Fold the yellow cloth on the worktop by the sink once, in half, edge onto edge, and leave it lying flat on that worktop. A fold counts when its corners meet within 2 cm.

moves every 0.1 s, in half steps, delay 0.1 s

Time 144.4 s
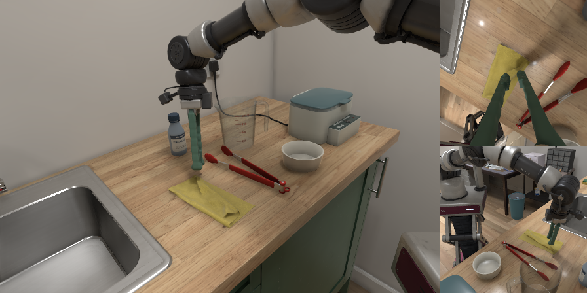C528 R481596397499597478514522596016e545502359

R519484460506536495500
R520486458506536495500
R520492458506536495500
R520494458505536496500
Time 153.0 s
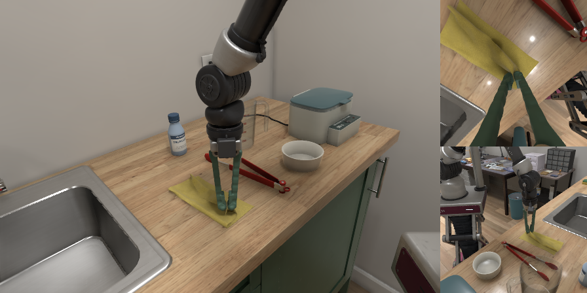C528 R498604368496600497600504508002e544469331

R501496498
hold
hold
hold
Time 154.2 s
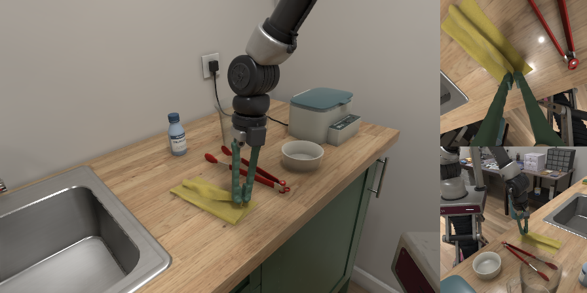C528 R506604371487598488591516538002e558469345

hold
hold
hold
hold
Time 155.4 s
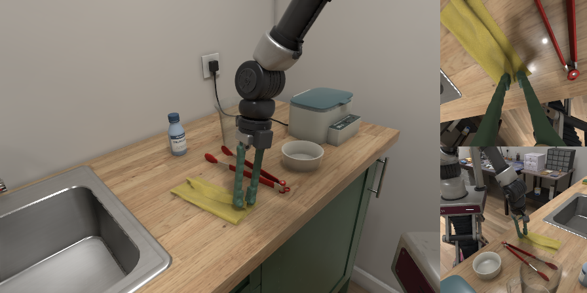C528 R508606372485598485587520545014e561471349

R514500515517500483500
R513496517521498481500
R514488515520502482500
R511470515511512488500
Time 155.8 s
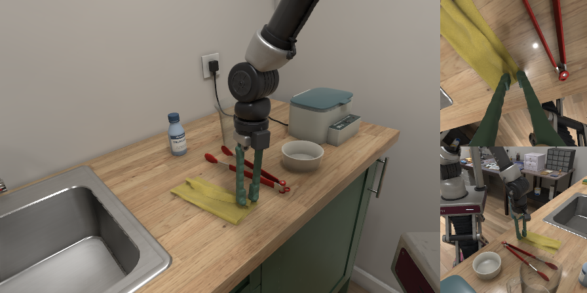C528 R510607375493600493588509546014e554470342

R503456510503522495500
R494454505501530498500
R482462502500534500500
R472470497500534500500
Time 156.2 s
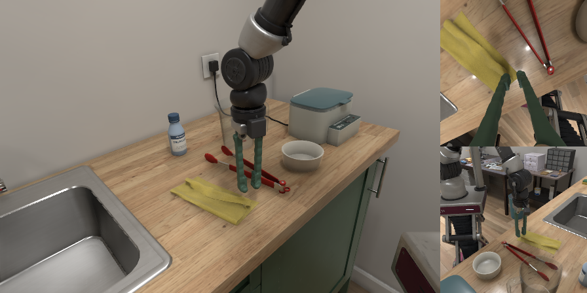C528 R511599378500600500594500533014e552465335

R468476500500534500500
R464482499500534500500
R461486499500534500500
R460490498500534500500
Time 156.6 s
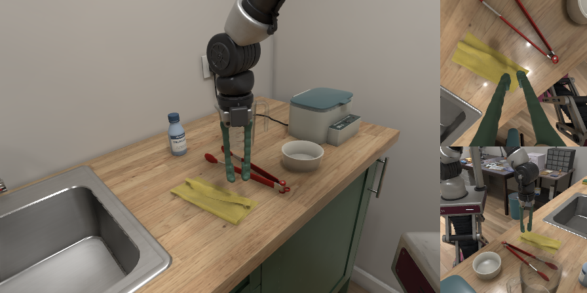C528 R505594379500600500599500511014e549465332

R460494498500534500500
R458496500500534500500
R458498500502534501500
R460502501502534501500
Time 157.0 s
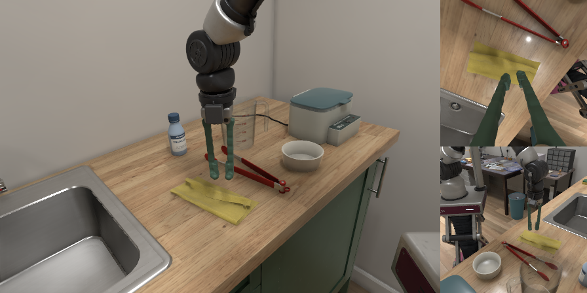C528 R495592379500600499598500481014e543469329

R460504501500534500500
R462506502500534500500
R461510499500534500500
R466516500502534501500
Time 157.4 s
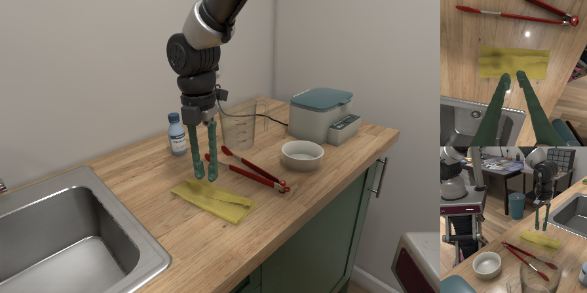C528 R486593380500600499590500457014e536474328

R471518499502530501500
R483510500502520501500
hold
hold
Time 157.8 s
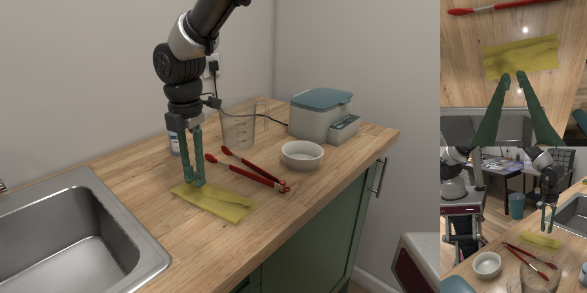C528 R480596381500600500579500438014e531479327

hold
R512518497500500500540
R522536493500500500540
R522542493500500500540
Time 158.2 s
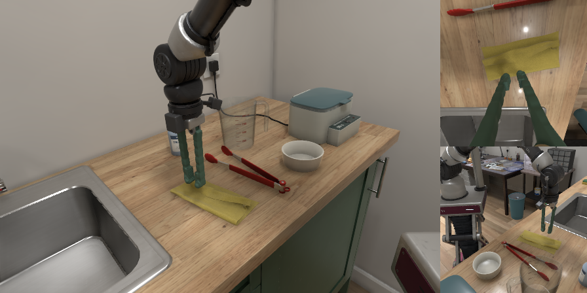C528 R480596381500600500579501438015e531479327

R512536494500500500540
R506532495501500498536
R505526496
R503520495
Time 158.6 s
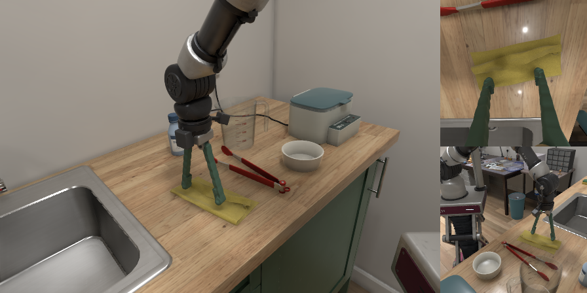C528 R484605380500600500578500438089e530482329

R502518497
R500512497
hold
hold
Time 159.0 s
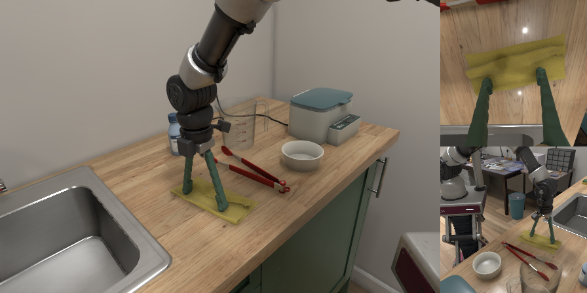C528 R485610380500600500578500438096e529484329

R503498502
R507494507
R516494516
R521496522
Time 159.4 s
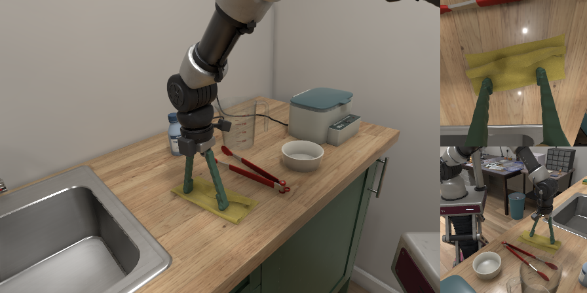C528 R485610381500600500578500438096e529484330

R523496526
R520496524
R512496514
hold
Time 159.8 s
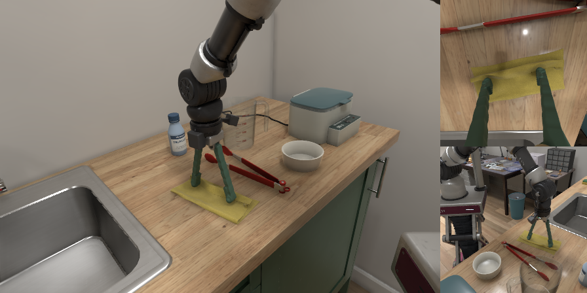C528 R490609387500600500578500438096e532483333

hold
hold
hold
R510500510
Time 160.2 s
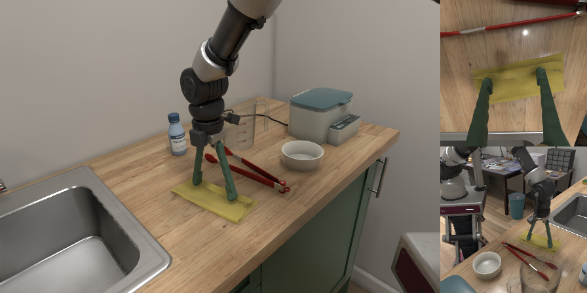C528 R491609388500600500578500438096e533483334

R521500522
R525500530
R525498530
R525496527
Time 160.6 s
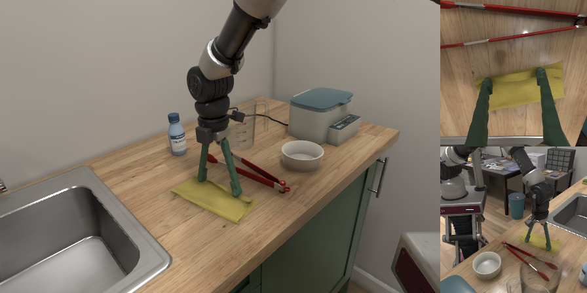C528 R494609392500600500578500438096e534484337

R521492525
R512494514
hold
R501498496
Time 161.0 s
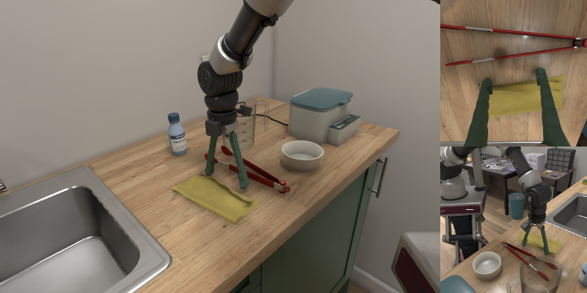C528 R498608398500600500578500438096e537484340

hold
hold
hold
R498474479
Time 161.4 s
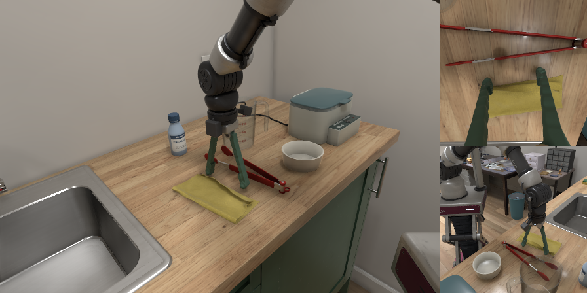C528 R499608398500600500578500438096e537484340

R495452459
R491456440
R490478429
R488502430
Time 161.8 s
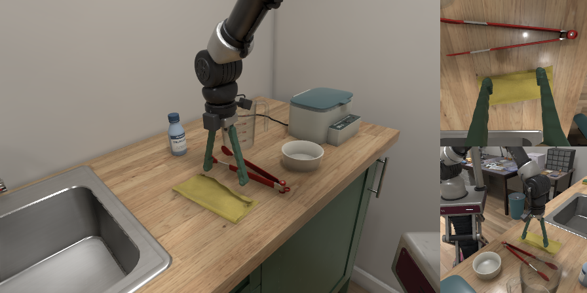C528 R498601390500600501578501438096e538477334

R491520437
R495534455
R500538476
R506530495
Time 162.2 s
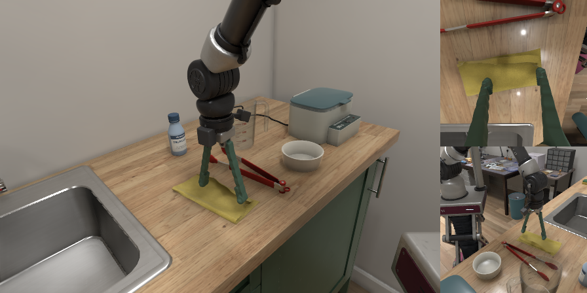C528 R496605378500600501578500438096e535475328

R511518508
R516508516
R518502520
R520498524
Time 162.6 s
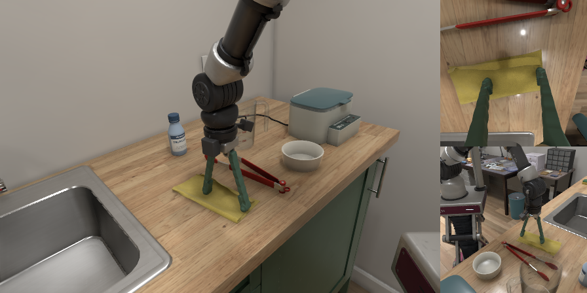C528 R498610379500600500578500438096e535477330

R520498524
R519498521
R517500517
R510498510
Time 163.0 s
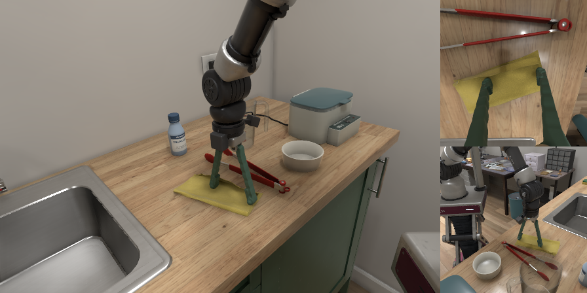C528 R502609385500600500578500438096e537478334

R503498502
hold
hold
hold
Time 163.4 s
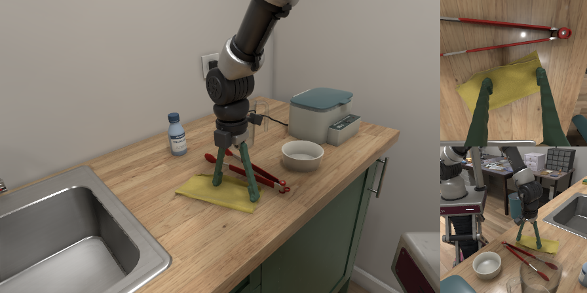C528 R503609386500600500578500438096e538478335

R506468502500494500500
R514440508500488500500
R528434515500484500500
R540446523500480500500
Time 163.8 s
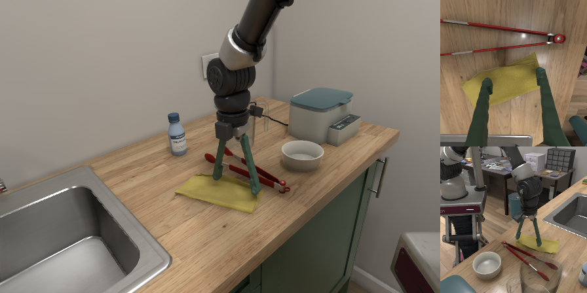C528 R505603387500600500581500442096e541474334

R545462530500478500500
R545474530500478500500
R529484518
R509494504500496497500
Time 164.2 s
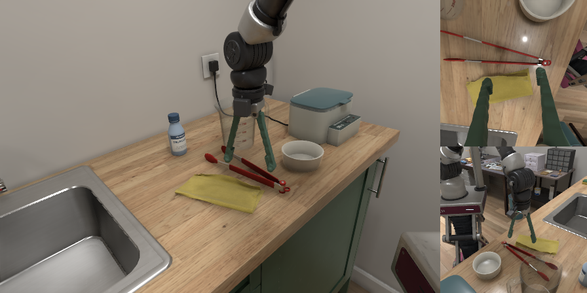C528 R514594394499600500589501455096e550468336

hold
R498500496500500500500
hold
hold
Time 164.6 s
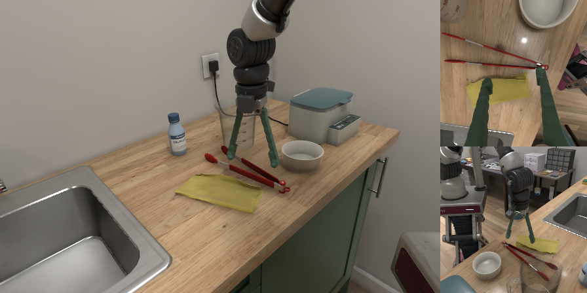C528 R515594395500600500590500457096e551468337

R486508468500500500460
R473520444500500500460
R472530443501500498460
R478538455501500498461
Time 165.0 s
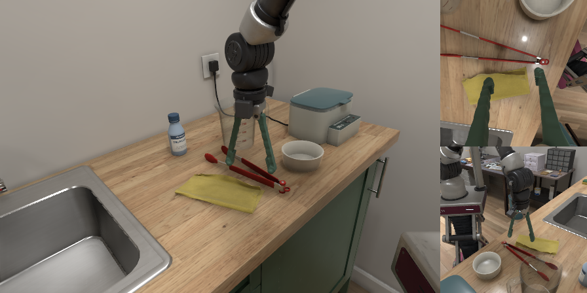C528 R512596389500600500590500457079e549467335

R488542472
R495540487
R504526505
R510512520
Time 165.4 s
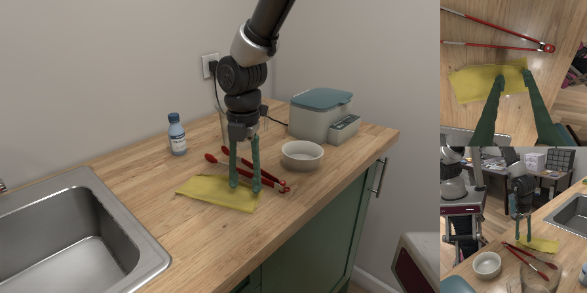C528 R509605383500600500590500457040e544471334

R515502528
R515500528e520528551
R510504520e516528546
R507508510e506528536
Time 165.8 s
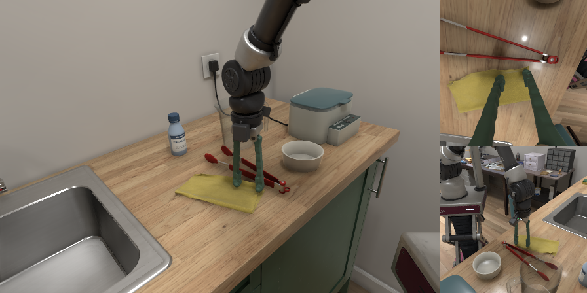C528 R512607388500600500590500457040e546473339

R502510501
R500512497
R500508497
hold
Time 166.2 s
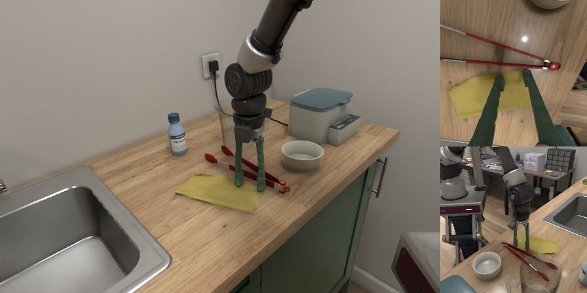C528 R513609390500600500590500457040e546475341

hold
R495470497500500500530
R491432496
R485412494
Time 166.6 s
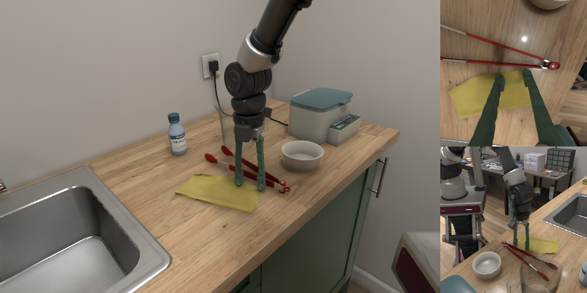C528 R513607390500600500590499457040e546474340

R480414493
R472414495
R467418494500500500500
R466420493
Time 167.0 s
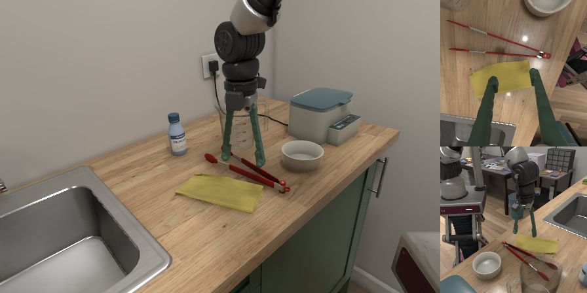C528 R508588390500600500590500457070e550465333

R466428493
R477456494
hold
hold
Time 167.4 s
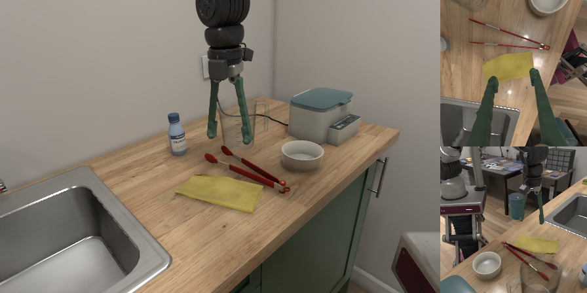C528 R502574389500600500590500457070e551462329

hold
R500500497
hold
hold
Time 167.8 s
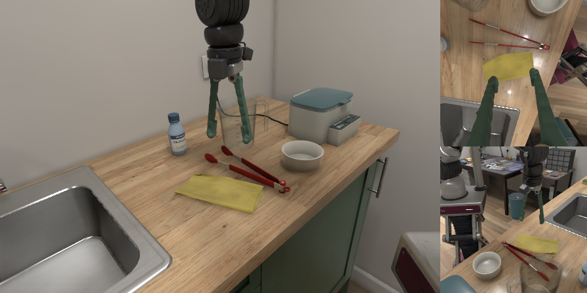C528 R502574389500600500590500457070e551462329

hold
hold
hold
hold
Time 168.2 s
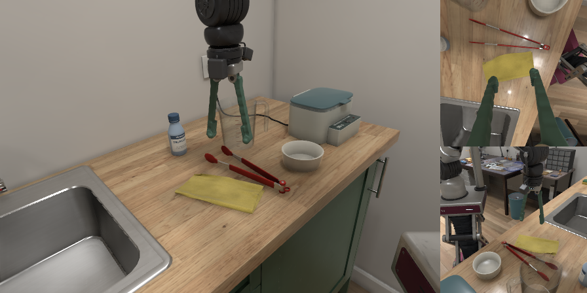C528 R502574389500600500590500457070e551462329

hold
hold
hold
hold
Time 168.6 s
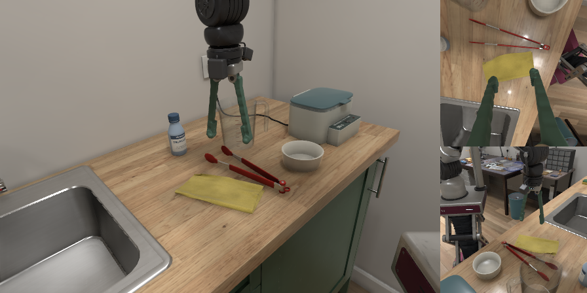C528 R502574389500600500590500457070e551462329

done
